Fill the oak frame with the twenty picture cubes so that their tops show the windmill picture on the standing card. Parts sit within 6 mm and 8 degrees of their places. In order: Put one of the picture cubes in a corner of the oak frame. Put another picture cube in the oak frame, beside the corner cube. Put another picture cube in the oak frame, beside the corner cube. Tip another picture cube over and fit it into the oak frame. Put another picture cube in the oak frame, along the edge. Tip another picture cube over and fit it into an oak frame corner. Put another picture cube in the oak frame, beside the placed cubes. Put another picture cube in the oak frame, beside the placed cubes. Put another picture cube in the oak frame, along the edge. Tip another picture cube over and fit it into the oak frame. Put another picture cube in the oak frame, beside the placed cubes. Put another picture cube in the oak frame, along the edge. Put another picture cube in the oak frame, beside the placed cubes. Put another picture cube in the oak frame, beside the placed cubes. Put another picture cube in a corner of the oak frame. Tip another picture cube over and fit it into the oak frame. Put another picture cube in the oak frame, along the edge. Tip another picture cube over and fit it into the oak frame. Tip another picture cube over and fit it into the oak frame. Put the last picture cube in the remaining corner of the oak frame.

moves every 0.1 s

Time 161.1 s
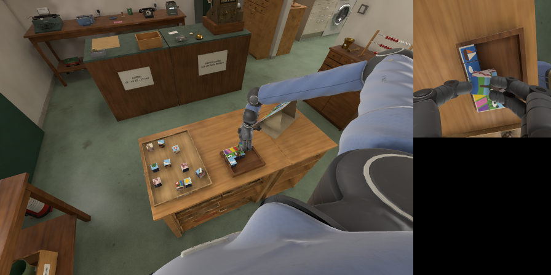C550 R561708409500600500516500401032t500470659i515524661m485524660e641561367 E472550

R522501491500479499500
R513502494500488500500
R505501497500495500500
hold
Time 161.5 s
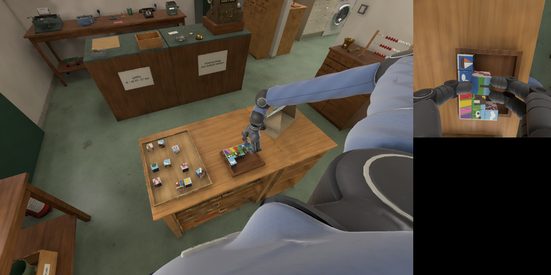C550 R568710406500600500537500407032t500470659i515524661m485524660e645560363 E472550

hold
R500498499
hold
hold
hold
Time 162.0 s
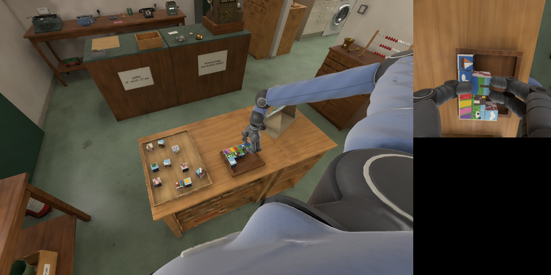C550 R568710406500600500537500407032t500470659i515524661m485524660e645560363 E472550

R500503498
R501509498501499500500
R501513499
R500515499
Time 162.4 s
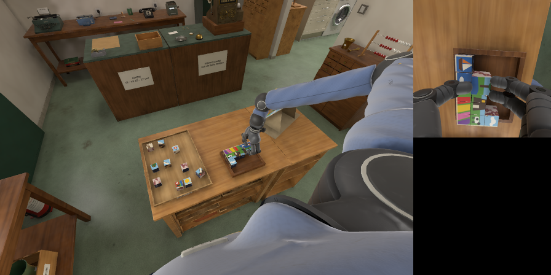C550 R568715406500600500538500407032t500470659i515524661m485524660e645562364 E472550

R500515498e492505506
R499513499
R498508499
R498505499
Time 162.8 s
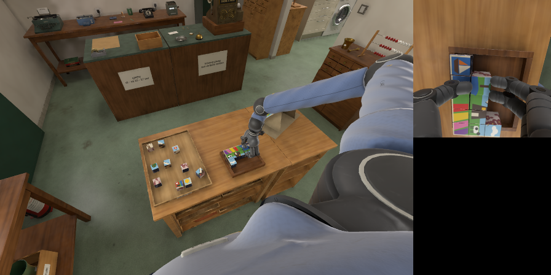C550 R568721406500600500538500407032t500470659i515524661m485524660e642564366 E472550

R498501500
R498500500
R498500500
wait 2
Rt500506497i500495498m500495498
Rt500502499i500498499m500498499
Rt500499500i500501500m500501500
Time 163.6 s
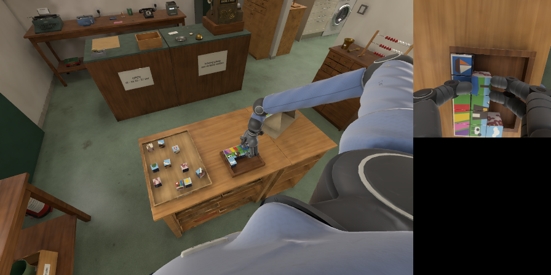C550 R567721407500600501538501407032t500470659i515525661m485525661e641564366 E472550

Rt500497500i500502500m500502500
R499499498t500496500i500504500m500504500
Rt500494501i500505500m500505500
Rt500493502i500507500m500507500
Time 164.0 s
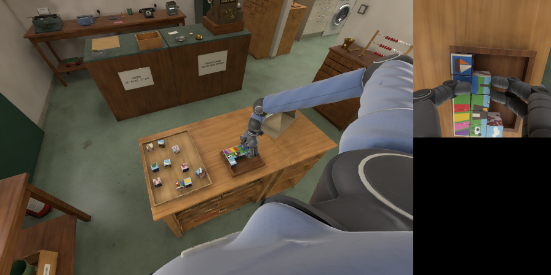C550 R567721407500600501538501407038t500468658i515528661m485528661e641564366 E472550

Ri500505499m500505499
Rt500495501
Rt500496501
R499498499t500497500
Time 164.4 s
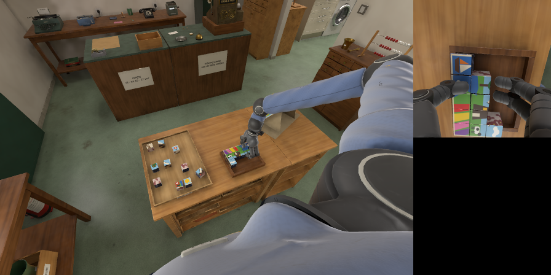C550 R567721407500600501538501407047t500463659i515533660m485533660e641564366 E472550

R499494499
R499489499t500500501
R498482498500501500500t500504500
R495477496500503500500
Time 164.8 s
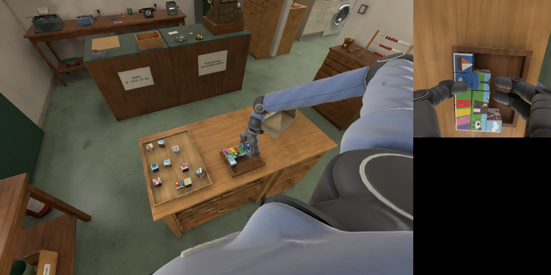C550 R567717407500600501537501407048t500463659i515533660m485533660e643563365 E472550

R486481491500506500500
R475488487499510500500
R463495482499516500500e481506515
R454498478500521500500e475507519
